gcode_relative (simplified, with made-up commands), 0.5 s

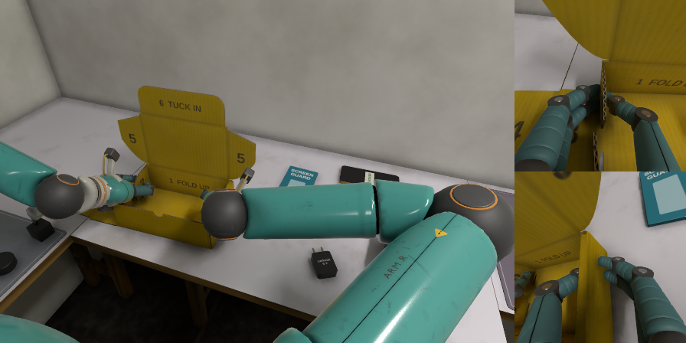R 536 -105 40, 72 20 -66, -9 -92 -38, 6, tips 0 -16 143, 12 5 144, -12 11 145. L 571 108 29, 82 -10 -56, -11 -99 2, 0, tips 0 9 144, 12 -5 146, -12 -5 146. Base. Camera 45 -250 537, 77 13 -62, 18 -98 2

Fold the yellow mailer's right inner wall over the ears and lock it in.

T1 G91 G1 X-0.6 Y1.8 Z-4.8 A-20.7 B-2.4 C-0.7 S0.0
T1 M100 (thumb) 0.0 -1.1 0.1
T1 M100 (index) 0.0 -2.0 -1.6
T2 G91 G1 X0.0 Y0.0 Z0.0 A0.0 B0.0 C0.0 S0.3
